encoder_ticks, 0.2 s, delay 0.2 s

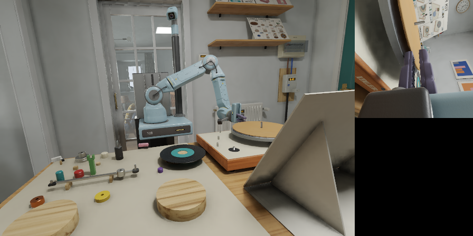R joints -88 60 -20 115 -124 80 65, 387 422 100, 100 0 -6, 6 0 100, 8. Torso joints 592. Base. Camera 1112 -64 287, -96 19 -19, 20 98 -5
1045,2732,1815,3357,640,2962,2783,8,592,0,0,2048

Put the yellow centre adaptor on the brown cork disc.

1027,2729,1823,3367,656,2975,2778,9,592,0,0,2048
